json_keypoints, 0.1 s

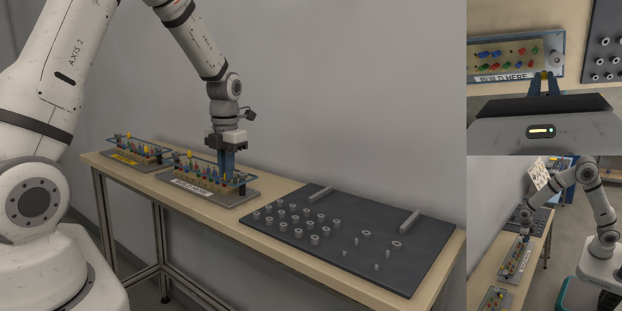R 520 141 75, 0 0 -100, 15 -99 0, 14. Base. Camera 48 -515 373, 58 76 -29, 80 -61 -1
{"arm": {"points": [519.4, 141.5, 195.2, 516.9, 158.0, 75.2, 522.1, 124.8, 75.2]}, "base": [0.0, 0.0, 0.000]}

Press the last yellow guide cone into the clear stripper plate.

{"arm": {"points": [519.5, 141.6, 189.0, 518.0, 151.3, 69.0, 521.1, 131.5, 69.0]}, "base": [0.1, 0.0, 0.000]}
